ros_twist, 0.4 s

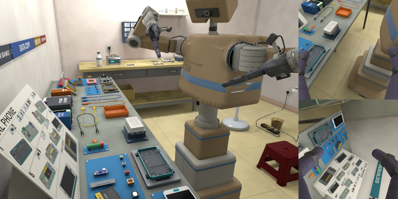R 302 16 387, 16 87 -46, 26 41 87, 81, tips 0 -49 146, 0 48 147. L 170 379 310, 35 -81 -47, -91 -42 5, 126, tips 0 75 146, 0 -74 147. Base. Camera 642 898 460, -31 -90 -32, -95 32 0

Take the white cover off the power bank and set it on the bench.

right_twist: {linear: {x: 0.065, y: 0.027, z: -0.152}, angular: {x: -0.13, y: 0.57, z: -0.38}}
right_gripper: {position: 0.081}
right_thumb: {thumb_x: 0.000, thumb_y: 0.000, thumb_z: 0.000}
right_index: {index_x: 0.000, index_y: 0.000, index_z: 0.000}
left_twist: {linear: {x: 0.001, y: 0.001, z: 0.000}, angular: {x: 0.00, y: 0.00, z: 0.00}}
left_gripper: {position: 0.126}
left_thumb: {thumb_x: 0.000, thumb_y: 0.000, thumb_z: 0.000}
left_index: {index_x: 0.000, index_y: 0.000, index_z: 0.000}
cmd_vel: {linear: {x: 0.000, y: 0.000}, angular: {z: 0.000}}
